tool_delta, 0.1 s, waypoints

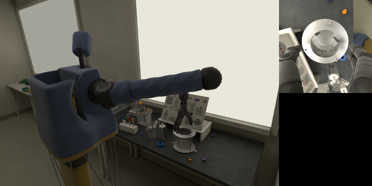R 312 756 1292, 1 100 1, -83 2 -55, 151, tips 0 -87 177, 15 86 178, -15 86 178. Base. Camera 954, -2 33 95, 100 6 0

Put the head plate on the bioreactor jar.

R500499489500500500499t500499500i500500500m500500500 B500500500
